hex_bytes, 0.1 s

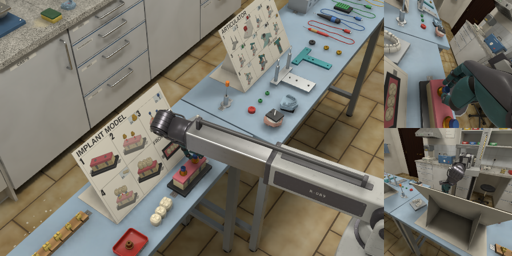R 3 1253 1091, -1 100 0, 97 1 23, 19, tips 12 30 121, 24 63 122, 5 65 122, -8 28 66, -17 31 57. Base. Camera 2227, -1 71 70, 100 1 0

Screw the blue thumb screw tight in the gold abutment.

8008008008017FB655C908008008008008218008008008007F480D84B7FA802810800800800
